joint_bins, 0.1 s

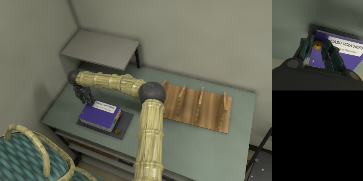R joints 93 -12 75 77 -85 -76 92, 621 390 106, 1 0 -100, -5 -100 0, 38. Torso joints 711. Base. Camera 91 -293 1213, 51 31 -80, 39 -92 -11

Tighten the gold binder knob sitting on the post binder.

128 128 129 129 127 127 90 87 126 128 128 128
